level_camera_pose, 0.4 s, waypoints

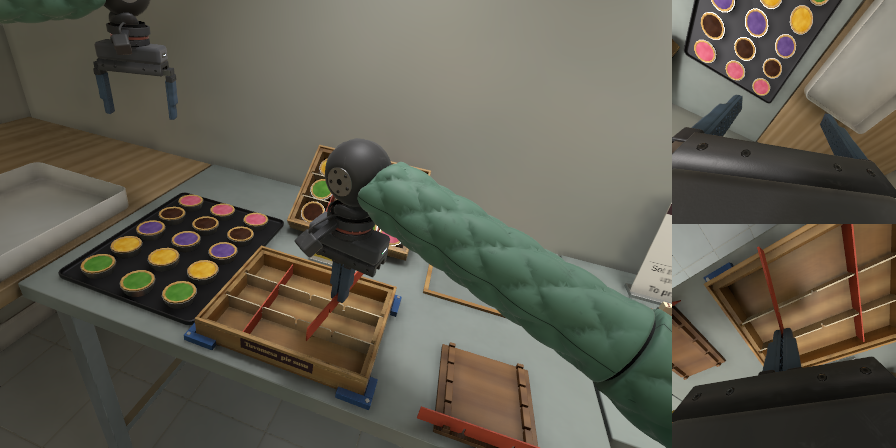R 53 418 462, 0 100 0, -87 0 49, 1. L -360 261 771, 0 100 0, -100 0 -4, 110. Camera 513, 6 53 84, 99 -11 0
R513605365500600500413500549001 L410565443500600500400500496110

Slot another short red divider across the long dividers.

R506605370499600500406500533000
